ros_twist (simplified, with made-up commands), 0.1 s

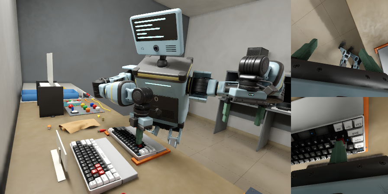R 495 51 50, -1 0 -100, 47 88 0, 0. L 402 432 207, 1 0 -100, 34 -94 0, 110. Base. Camera 1053 303 375, -90 -39 -20, -41 91 9

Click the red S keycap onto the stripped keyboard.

right_twist: {linear: {x: -0.078, y: -0.181, z: 0.088}, angular: {x: -0.03, y: 0.01, z: 0.08}}
right_gripper: {position: 0.015}
left_twist: {linear: {x: 0.000, y: 0.000, z: 0.000}, angular: {x: 0.00, y: 0.00, z: 0.00}}
left_gripper: {position: 0.110}
cmd_vel: {linear: {x: 0.000, y: 0.000}, angular: {z: 0.00}}
